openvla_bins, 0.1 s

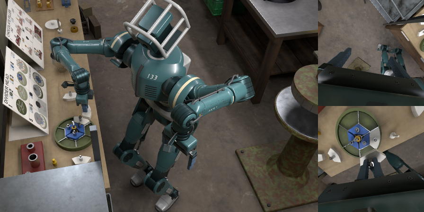R -353 10 1695, -4 67 74, 2 -74 67, 15. L 65 171 1229, -4 68 73, -69 -55 47, 110. Base. Camera 1426, 4 -68 -73

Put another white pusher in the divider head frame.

130 140 135 128 128 128 0 128 128 128 128 128 128 255 128 128 128
